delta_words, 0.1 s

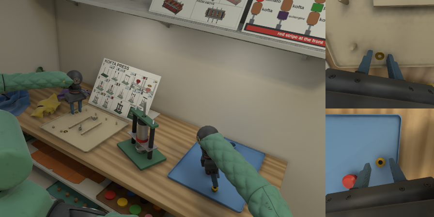R 305 775 835, 33 94 -10, -28 -1 -96, 44. L -421 827 1369, 0 100 0, -72 0 -70, 35. Base. Camera 843, 5 48 87, 99 -11 0

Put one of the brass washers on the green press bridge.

R right 0 L down 1 tipaway 0 close 16 B500500500
